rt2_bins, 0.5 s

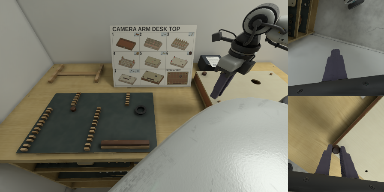R 199 -503 114, 0 1 -100, -14 -99 -1, 21. L 336 368 161, 0 0 -100, -95 31 0, 0. Base. Head -42 46. Camera 130 -54 466, 52 -46 -72, -67 -74 0

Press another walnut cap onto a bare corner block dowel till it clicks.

0 102 113 113 128 128 115 255 128 128 128 128 128 128 255 128 128 128 128 128
